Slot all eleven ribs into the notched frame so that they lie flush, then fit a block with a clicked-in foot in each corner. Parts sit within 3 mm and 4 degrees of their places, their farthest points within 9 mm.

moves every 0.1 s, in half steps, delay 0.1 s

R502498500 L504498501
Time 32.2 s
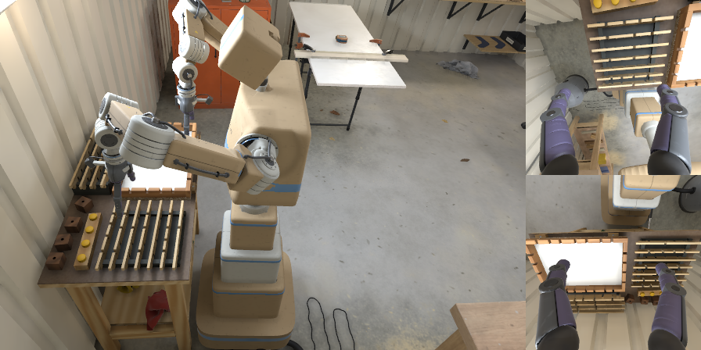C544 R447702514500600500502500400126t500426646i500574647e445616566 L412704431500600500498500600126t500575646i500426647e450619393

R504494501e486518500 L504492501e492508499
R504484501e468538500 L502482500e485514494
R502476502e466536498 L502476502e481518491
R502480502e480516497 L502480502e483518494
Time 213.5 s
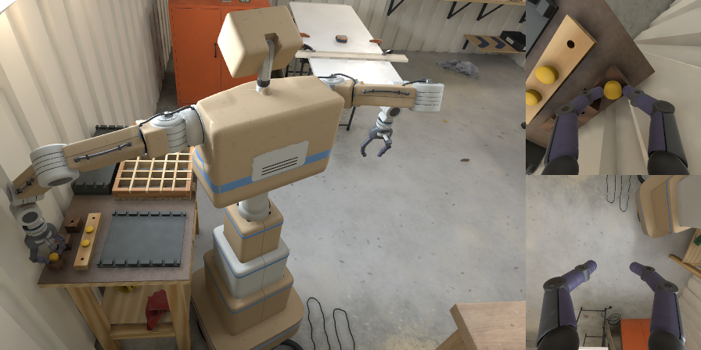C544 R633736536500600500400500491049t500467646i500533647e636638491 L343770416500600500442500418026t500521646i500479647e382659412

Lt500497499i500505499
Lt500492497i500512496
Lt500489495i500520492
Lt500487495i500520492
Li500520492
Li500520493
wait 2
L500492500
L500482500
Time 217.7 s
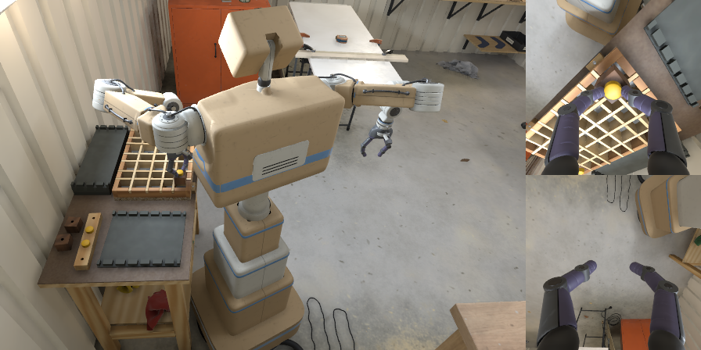C544 R633736537500600500400500491049t500467646i500533647e636638491 L434753509500600500444500417021t500519646i500481646e390659491

L498500498
hold
hold
hold
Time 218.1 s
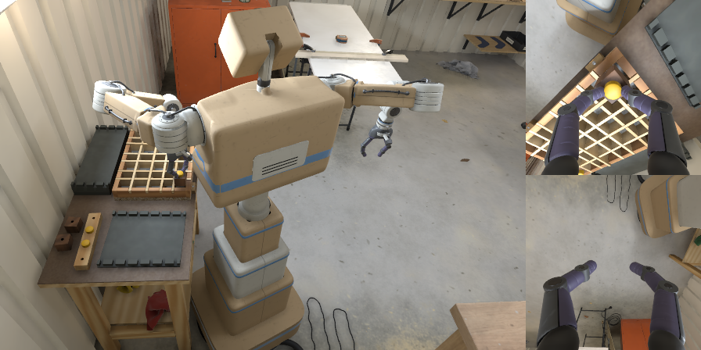C544 R633736537500600500400500491049t500467646i500533647e636638491 L434754509500600500443500418021t500519646i500481646e390660491

hold
L499498494
L499498494
hold
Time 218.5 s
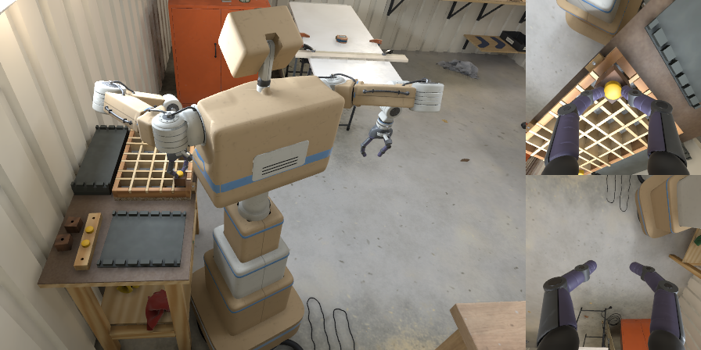C544 R633736537500600500400500491049t500467646i500533647e636638491 L434754508500600500443500418021t500519646i500481646e390660491

L499498496
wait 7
L501500496
L501502494
L501506494500500502500
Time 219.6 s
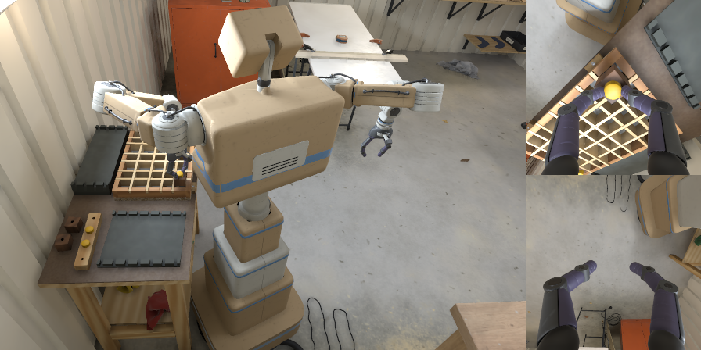C544 R633736537500600500400500491049t500467646i500533647e636638491 L434754508500600500443500418021t500519646i500481646e390660491

L499512496
L498520498
L498524498
L499528496
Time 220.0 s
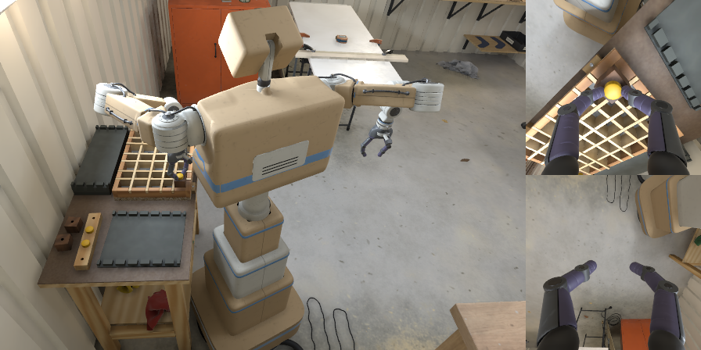C544 R633737537500600500400500491049t500467646i500533647e636638491 L434757508499600500443499418021t500519646i500481646e391663491

L498528498
L500524498
L500520498
L501514496
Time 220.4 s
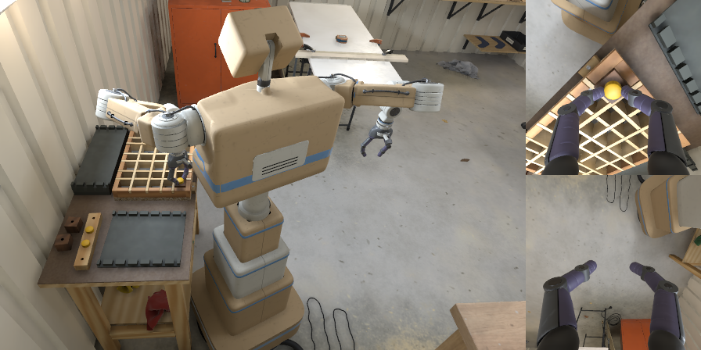C544 R633736537500600500400500491049t500467646i500533647e636638491 L434763508499600500443499418021t500519646i500481646e391667491

L498506498
L498500498
hold
hold
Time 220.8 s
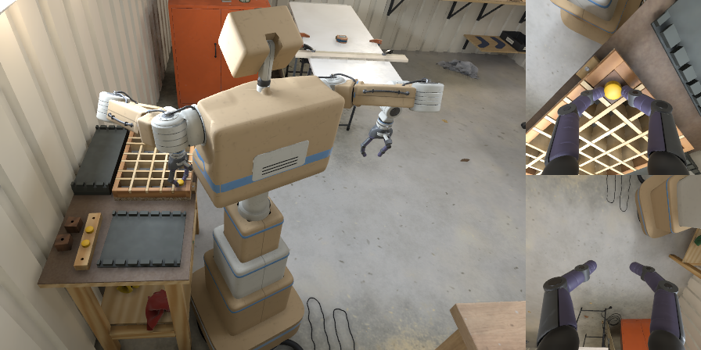C544 R633736537500600500400500491049t500467646i500533647e636638491 L434766508499600500443500418021t500519646i500481646e391669491

Lt500494498i500510497
Lt500501500i500501500
Lt500502500i500498500
Lt500504500i500496500
Lt500508500i500492500
Li500491500
L500498498i500491500
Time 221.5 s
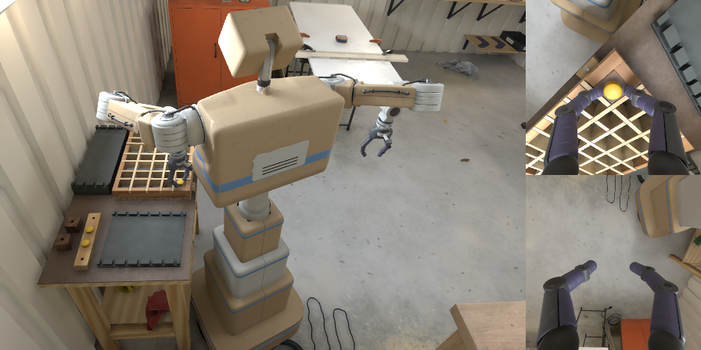C544 R633736537500600500400500491049t500467646i500533647e636638491 L434766508499600500443500418034t500526646i500476646e391669491

hold
L500496498i500496500
Lt500501500i500500501
L498490498i500503500
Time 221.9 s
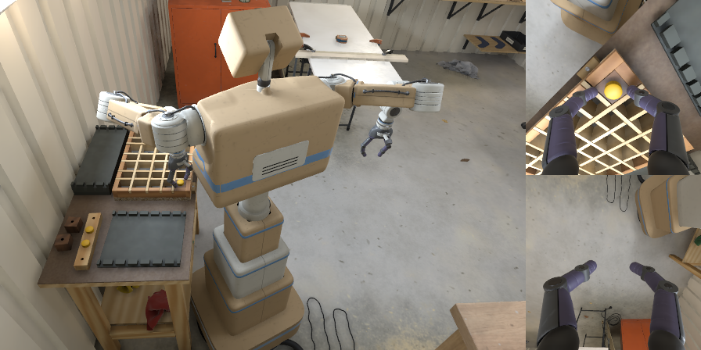C544 R633736537500600500400500491049t500467646i500533647e636638491 L434765508499600500443500418043t500528646i500468646e391669491

L499480496
L490470487
L470462466
L451466445i500501500
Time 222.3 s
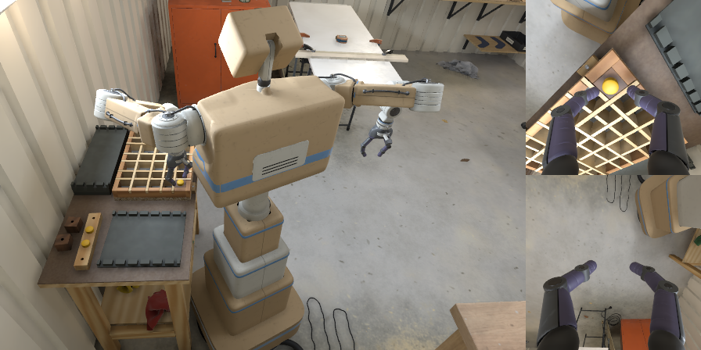C544 R633737537500600500400500491049t500467646i500533647e636638491 L432761506499600500443500418041t500529646i500471647e390666490

L435482429e447480412
L427496422e445486392
L426500418e453488379
L428500418e466486375
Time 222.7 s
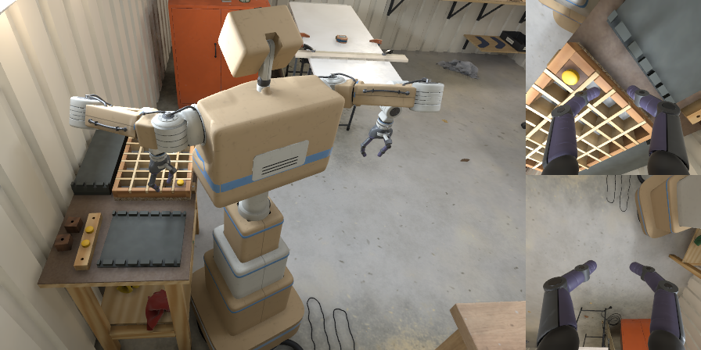C544 R633736537500600500400500491049t500467646i500533647e636638491 L418758491500600500443500418040t500529646i500472647e379662472

L428500420
L426498420
L424498418
L426500418
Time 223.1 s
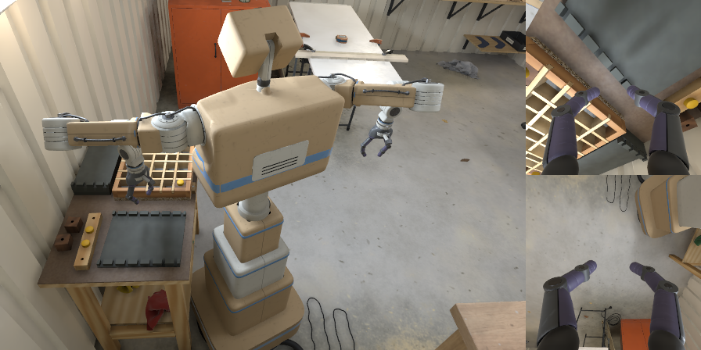C544 R633736537500600500400500491049t500467646i500533647e636638491 L403758475500600500443500418040t500529646i500472647e374659443

L426500418
L427498422
L425498422
L426500420
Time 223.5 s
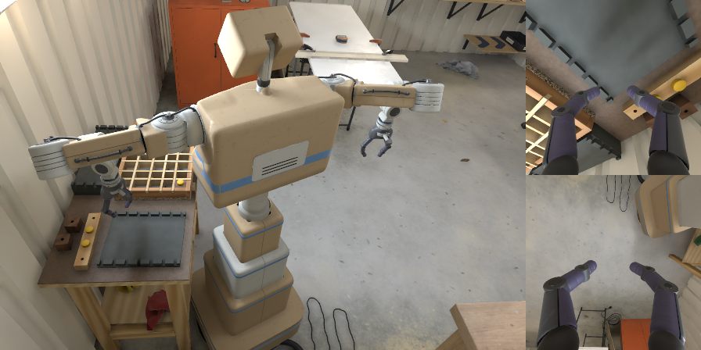C544 R633736536500600500400500491049t500467646i500533647e636638491 L384758455500600500444500417040t500529646i500472647e382657411

L427500422
L425500422e534500452
L429502424e524504469
L441516438e512504485
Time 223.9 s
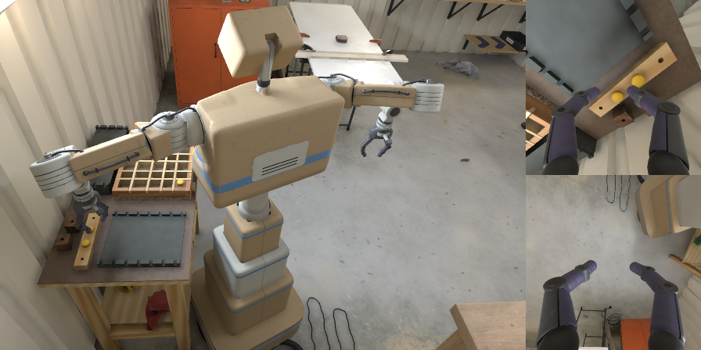C544 R633736536500600500400500491049t500467646i500533647e636638491 L370758441500600501444501417040t500529646i500472647e388657402

L461536457
L479542477
L491532493
L498518498
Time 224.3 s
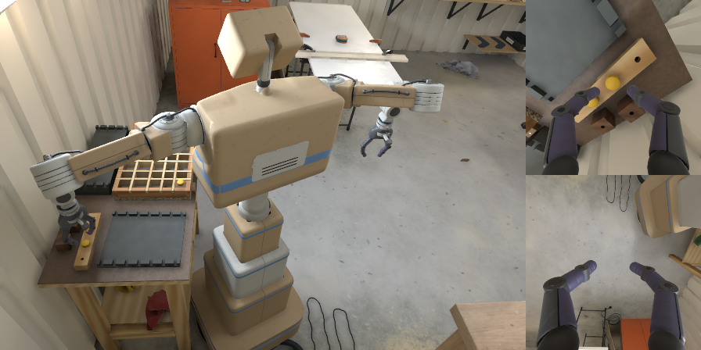C544 R633736536500600500400500491049t500467646i500533647e636638491 L363766432500600500443500418040t500529646i500472647e388658402

hold
hold
hold
hold
L500498502
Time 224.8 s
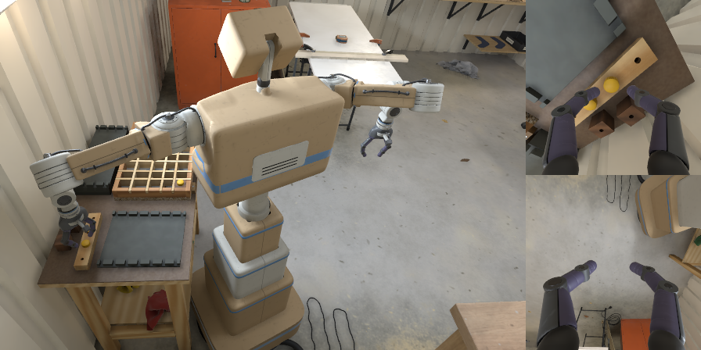C544 R633736536500600500400500491049t500467646i500533647e636638491 L363767432500600500443500418040t500529646i500472647e387658403

L501498506
L503498506
hold
hold
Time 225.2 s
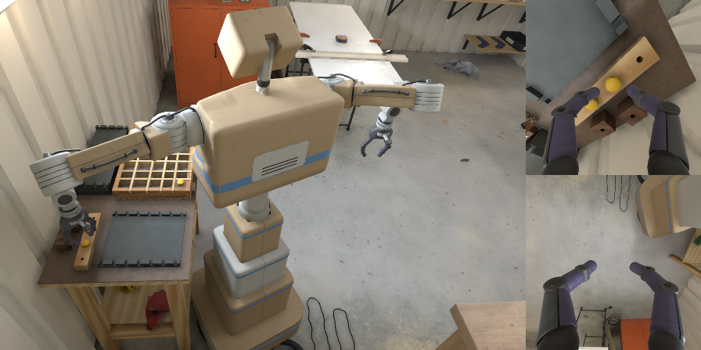C544 R633736536500600500400500491049t500467646i500533647e636638491 L363767433500600500444500417040t500529646i500472647e387658404

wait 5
L500500500t500499500i500501500
L500514500t500495500i500505500
L500526502
L500526502t500495500i500505500
L502516502t500495500i500505500e486498518
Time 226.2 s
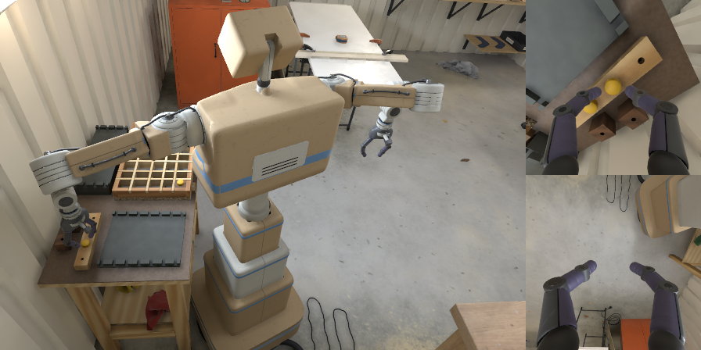C544 R633736536500600500400500491049t500467646i500533647e636638491 L363770433500600500443500418033t500525646i500475647e385658406

L502506500t500495500i500505500
Lt500495500i500505500
L500498500t500499500i500505500
Lt500497499i500504499
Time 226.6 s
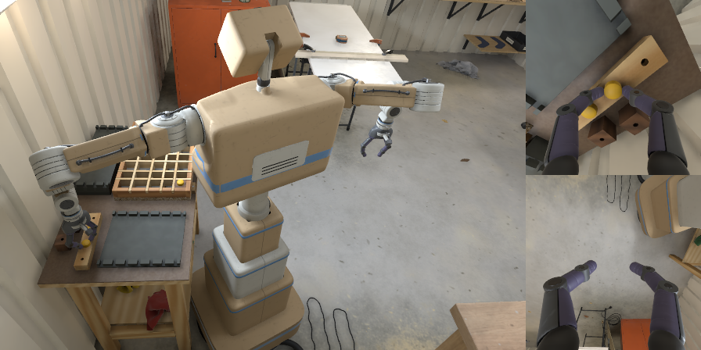C544 R633736536500600500400500491049t500467646i500533647e636638491 L363773433500600500443500418024t500520646i500479647e384658408

Lt500492497i500511496
L500498500t500487495i500518493
L500486500t500487495i500519493
L498470500t500486495i500519493
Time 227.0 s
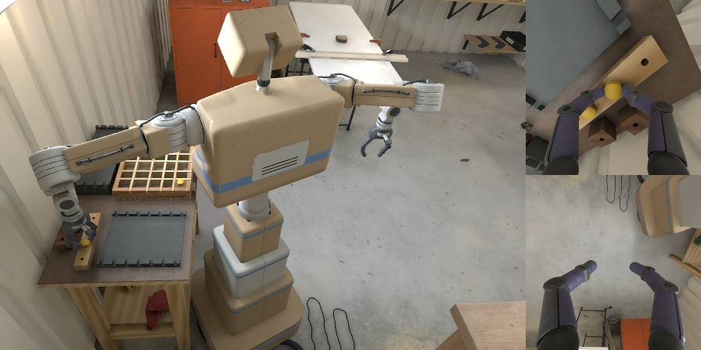C544 R633736536500600500400500491049t500467646i500533647e636638491 L363773433500600500443500418022t500519646i500481646e384658408

L490450501t500487495
L477442505
L446456509
L418478514
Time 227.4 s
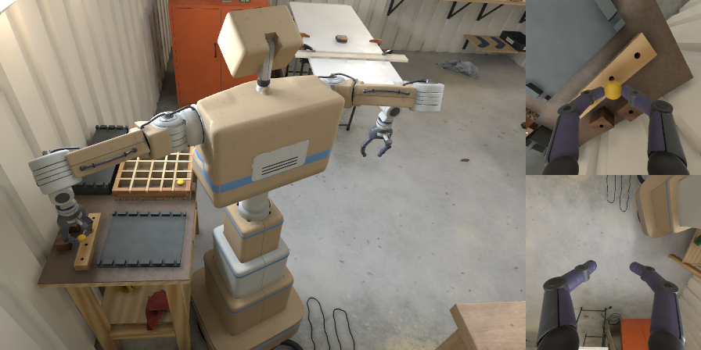C544 R633736536500600500400500491049t500467646i500533647e636638491 L361764433499600500443500418021t500519646i500481646e387656404

L413492515
L428498513
L453502508500500500500
L475506505
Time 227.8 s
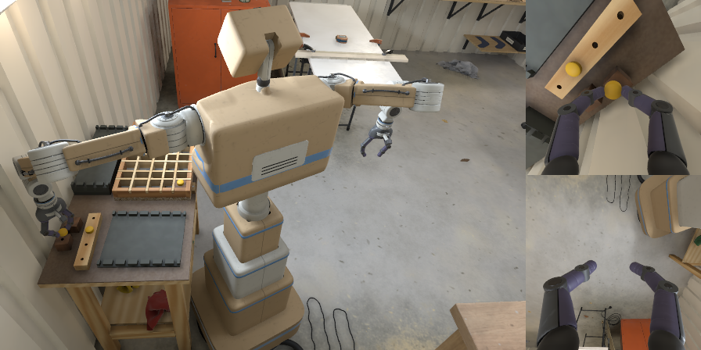C544 R633736537500600500400500491049t500467646i500533647e636638491 L343762436500600500443500418021t500519646i500481646e380658416

L490504501
hold
hold
hold
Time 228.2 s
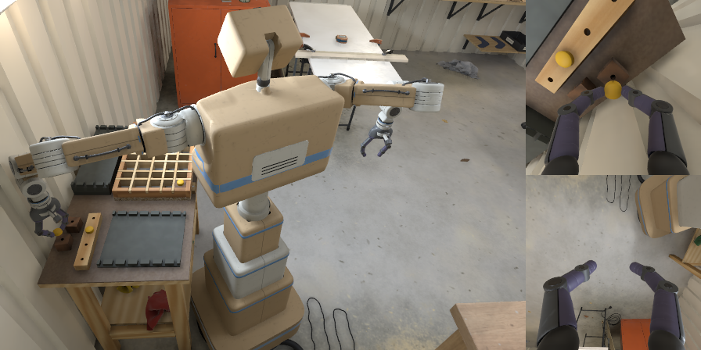C544 R633736536500600500400500491049t500467646i500533647e636638491 L340763437500600500443500418021t500519646i500481646e379659418

hold
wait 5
L506508497
L511518493
L511518495
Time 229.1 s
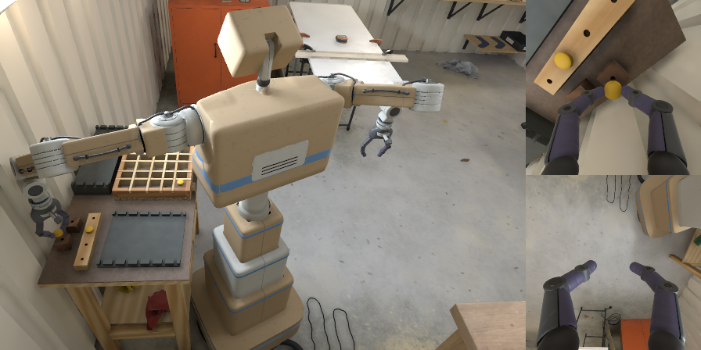C544 R633736536500600500400500491049t500467646i500533647e636638491 L341764436500600500444500417021t500519646i500481646e379659418

L506512499
L504512499
L502512500
L502512500
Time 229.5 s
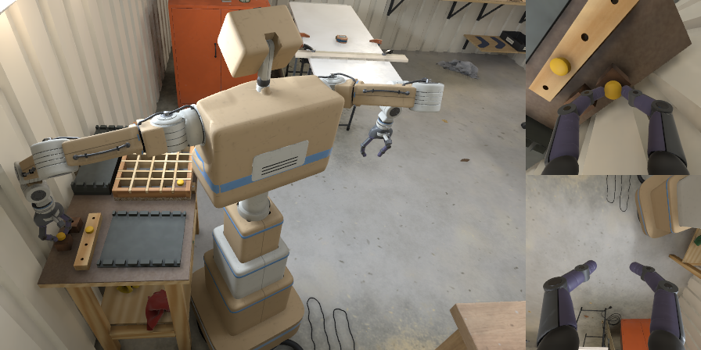C544 R633736536500600500400500491049t500467646i500533647e636638491 L342768436500600500444500417021t500519646i500481646e379660419

L502512500
hold
hold
hold
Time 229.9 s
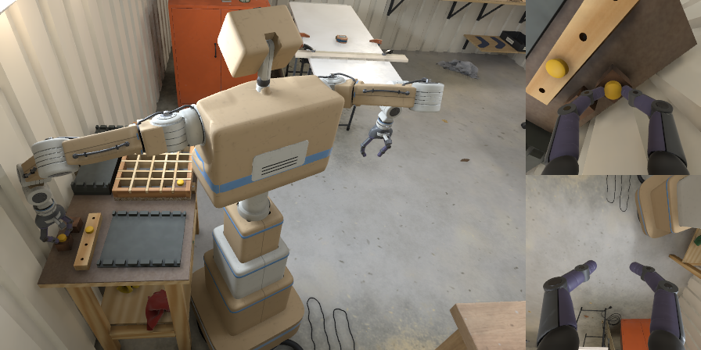C544 R633736536500600500400500491049t500467646i500533647e636638491 L342770436500600500443500418021t500519646i500481646e379661420

hold
hold
L500498498
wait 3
Lt500494498i500510497
Lt500501500i500501500
Lt500502500i500498500
Lt500504500i500496500
hold
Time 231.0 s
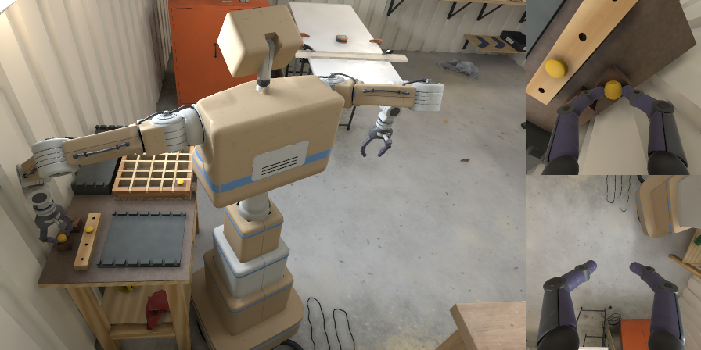C544 R633736536500600500400500491049t500467646i500533647e636638491 L342770435500600500443500417026t500522646i500479647e379661420

Lt500502500
hold
Lt500501500
L502496500
L500494500
L502484502
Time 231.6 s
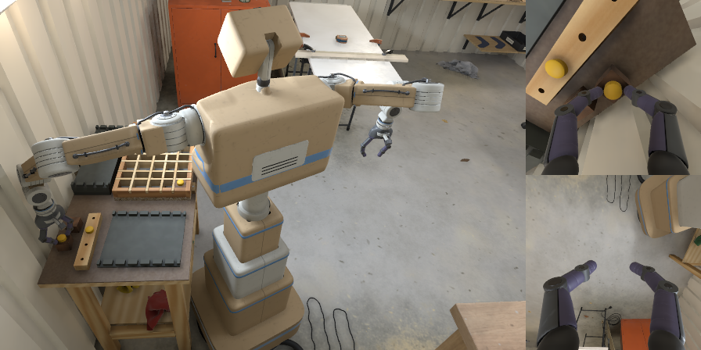C544 R633736536500600500400500491049t500467646i500533647e636638491 L342770435500600500443500418031t500524646i500476647e379661420

L505472505
L510472513
L519484527
L520502529
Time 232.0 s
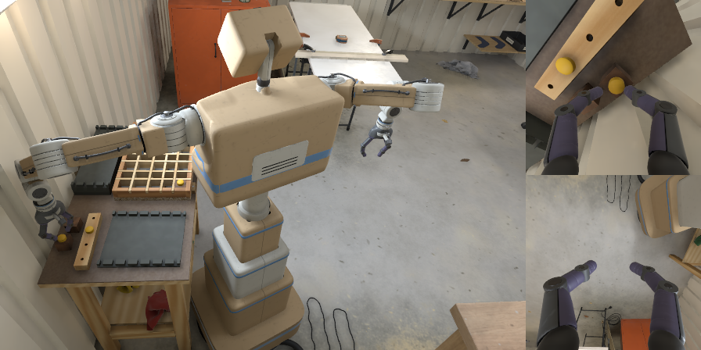C544 R633736536500600500400500491049t500467646i500533647e636638491 L344766438500600500443500418031t500524646i500476647e379659417

L512514516
L503520504
L502526502
L502528502t500501502
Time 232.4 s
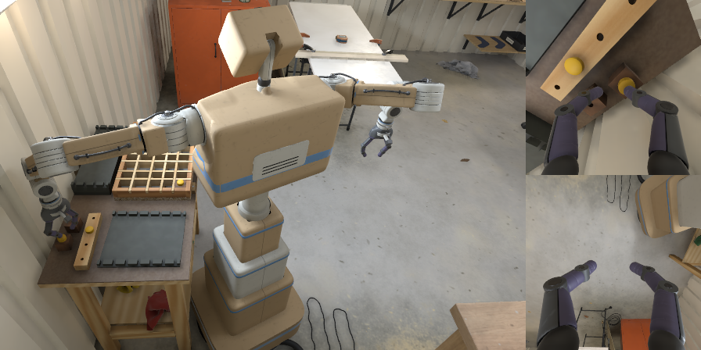C544 R633737537500600500400500491049t500467646i500533647e636638491 L345767440499600499444499417031t500524644i500476647e379659419

L502526502502500496500
L502516502t500502503
L502498502t500502504
L497490496
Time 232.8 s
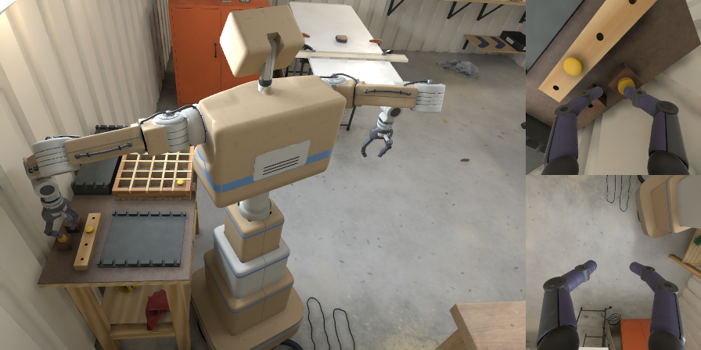C544 R633737536500600500400500491049t500467646i500533647e636638491 L345767440498600498444498417031t500524645i500476647e379660420

L490488485t500502502
L487490476
L487494476t500500499
L492508483
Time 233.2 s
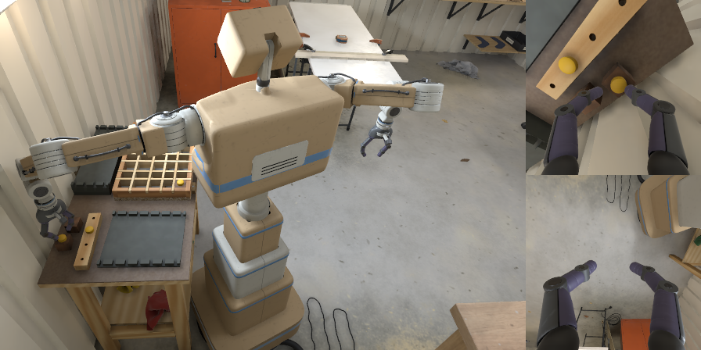C544 R633736536500600500400500491049t500467646i500533647e636638491 L343766437500600500444500417032t500526648i500476647e379659418

L497524492
L498526500
hold
hold
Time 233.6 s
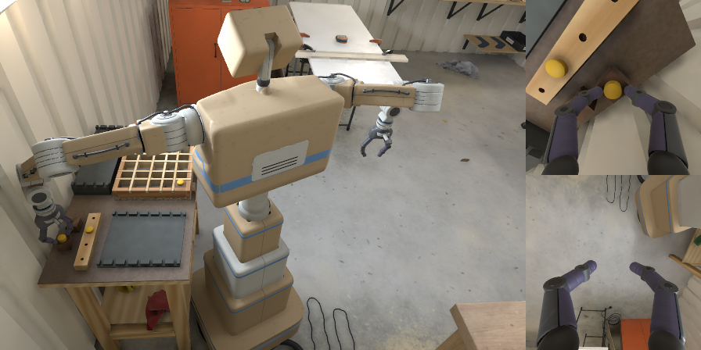C544 R633736536500600500400500491049t500467646i500533647e636638491 L342770435500600500444500417032t500525646i500476647e379661420

L502498500
Lt500500499
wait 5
Lt500496500i500505500
hold
Li500505500
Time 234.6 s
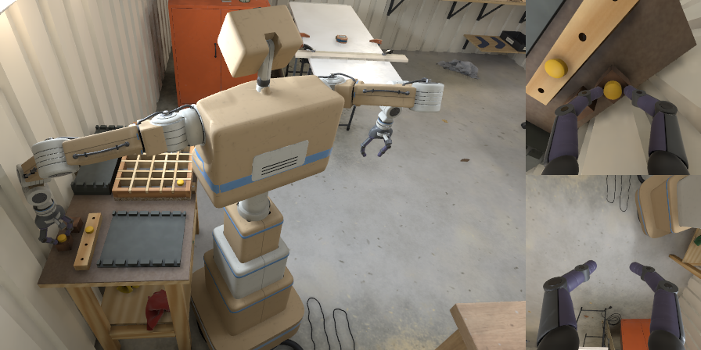C544 R633736536500600500400500491049t500467646i500533647e636638491 L342770435500600500444500417026t500522646i500479647e379661420

Lt500496501i500505500
Lt500499500i500503499
Lt500494498i500510496
Lt500490496i500517493
Lt500488495i500519492
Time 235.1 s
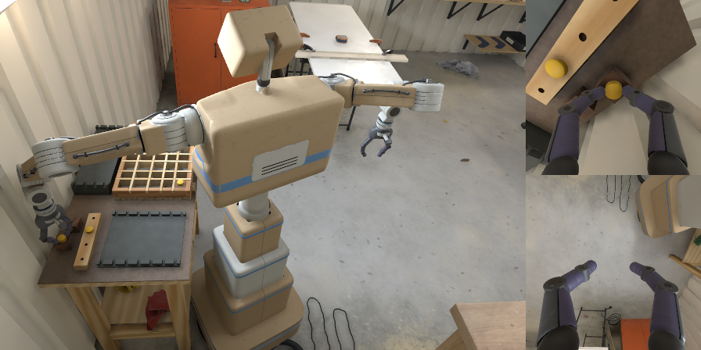C544 R633736536500600500400500491049t500467646i500533647e636638491 L342770435500600500444500417023t500521646i500481646e379661420

Lt500487495i500519493
hold
hold
hold
L502492500
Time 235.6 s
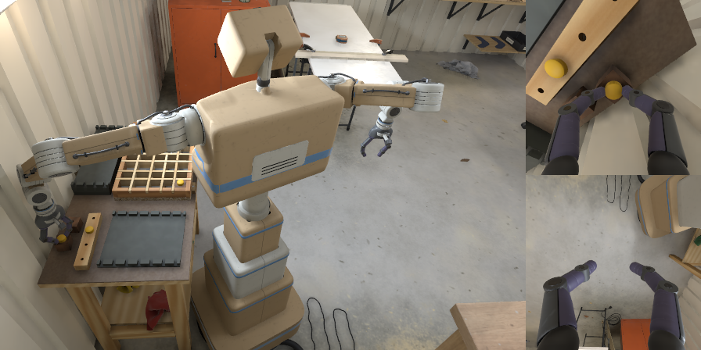C544 R633736536500600500400500491049t500467646i500533647e636638491 L342770435500600500444500417021t500520645i500482646e379661420

L502480500
L500462500
L500442500
L504428502
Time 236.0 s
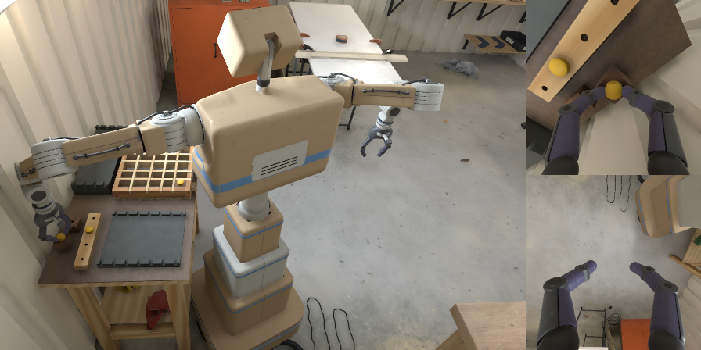C544 R633736536500600500400500491049t500467646i500533647e636638491 L342767435500600500444500417021t500520645i500482646e379659418

L507426509
L517436528
L531458560500504500500
L544478584
